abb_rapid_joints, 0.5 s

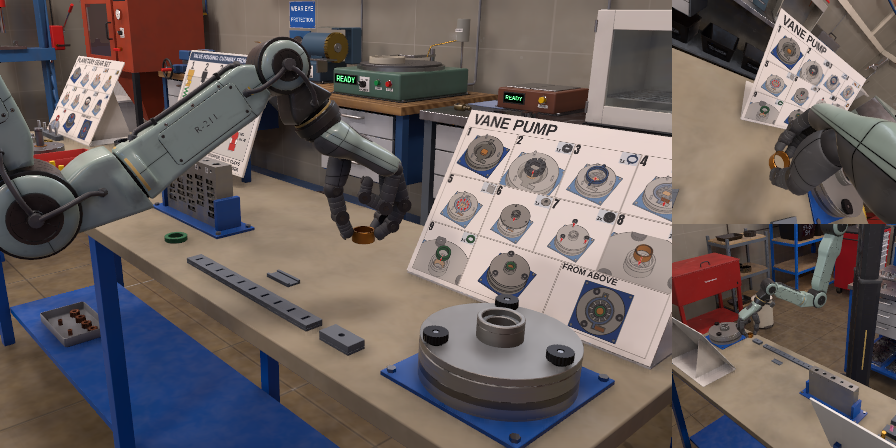R joints -38 12 110 -10 -86 15, 525 328 130, 0 0 -100, 94 35 0, 27, tips 20 32 149, 31 77 150, 8 78 149, -14 52 67. Torso joints 693. Base. Camera 622 -575 430, -14 94 -31, 99 15 0
MoveAbsJ [-38.2,11.5,109.5,-10.4,-85.6,15.2], vmax, fine, tool0;
g_MoveTo 26.5;
Set_thumb [20.3,32.0,148.6];
Set_index [31.3,76.9,150.2];
Set_middle [7.9,78.4,149.5];
Set_ring [-13.6,52.1,67.1];
Set_torso [693.2];
Set_base [0.0,0.0,0.0];

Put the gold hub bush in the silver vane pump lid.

MoveAbsJ [-23.4,16.2,104.6,-2.4,-84.1,3.0], vmax, fine, tool0;
g_MoveTo 12.0;
Set_thumb [21.3,40.0,146.9];
Set_index [30.7,72.0,148.6];
Set_middle [7.8,75.4,148.6];
Set_base [0.1,0.0,0.0];
